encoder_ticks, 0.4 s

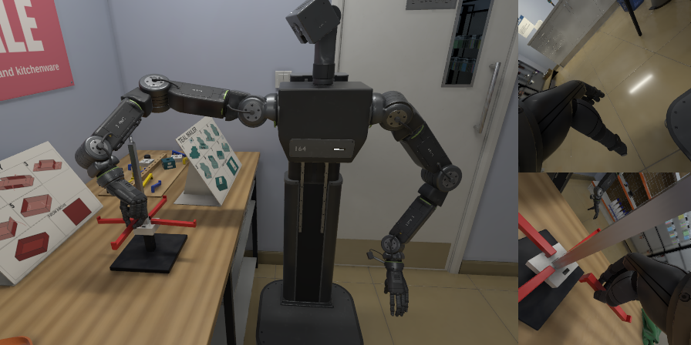R joints 7 103 -30 89 -38 66 60, 384 -498 954, 24 -7 -97, -2 100 -8, 8, tips 13 28 105, 18 48 105, 3 47 105, -8 34 55, -18 33 50. L joints -14 47 -68 83 -58 -40 123, 171 268 523, 0 0 -100, -100 0 0, 81, tips 13 10 103, 18 -89 104, 3 -90 105, -11 -90 102, -24 -88 86. Torso joints 722. Base. Camera 1038 -104 1386, -91 -9 -39, -9 100 -2
2128,3219,1705,3058,1617,2800,2733,8,13,28,105,18,48,105,3,47,105,-8,34,55,-18,33,50,1890,2578,1279,2987,1386,1597,3447,81,13,10,103,18,-89,104,3,-90,105,-11,-90,102,-24,-88,86,722,0,0,2048

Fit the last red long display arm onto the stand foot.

2164,3258,1615,3094,1667,2750,2687,0,13,40,101,18,41,103,4,43,103,-8,34,56,-18,33,51,1890,2578,1279,2987,1386,1597,3448,81,13,10,103,18,-89,104,3,-89,105,-11,-90,102,-24,-88,86,722,0,0,2048
